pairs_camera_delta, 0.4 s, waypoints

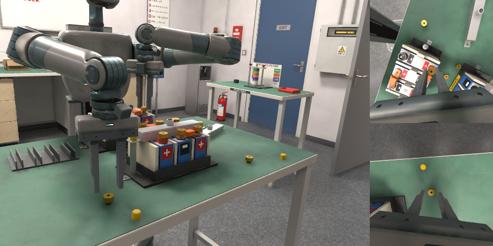R -180 144 687, -5 96 26, -88 8 -47, 44. L -154 -68 1109, -5 96 26, 96 12 -24, 25. Base. Camera 378, 5 -96 -26

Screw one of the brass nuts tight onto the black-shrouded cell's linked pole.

R: position x=+0 y=+0 z=+0 | L: position x=+0 y=+0 z=+0 rotation rx=-0.5 ry=+15.5 rz=+4.2 grip=+15 | base forward=+0 left=+0 turn_left=+0.0
